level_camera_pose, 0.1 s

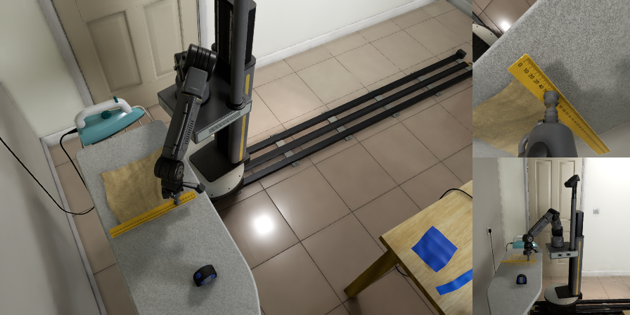R -161 1164 582, 4 100 -7, 12 -8 -99, 0. Base. Camera 2091, 3 83 55, 100 -4 0
R460791396504600493512492401000 B500500500

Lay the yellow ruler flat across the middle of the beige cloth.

R454791408502600496513496401000
